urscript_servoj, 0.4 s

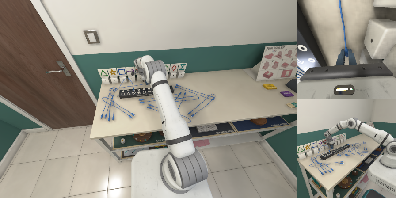R joints -12 63 57 -17 63 103, 765 87 14, 3 -26 -97, 99 11 0, 10. Torso joints 519. Base. Camera 0 143 687, 64 -6 -76, -9 -100 0
servoj([-0.2034, 1.0961, 0.9893, -0.2941, 1.0972, 1.8050])
rq_move(231)
set_torso([0.519])
set_base([0.000, 0.000, 0.0000])

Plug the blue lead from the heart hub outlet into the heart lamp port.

servoj([-0.2051, 1.0444, 1.0142, -0.2947, 1.1054, 1.7416])
rq_move(255)
set_base([0.000, 0.000, -0.0001])
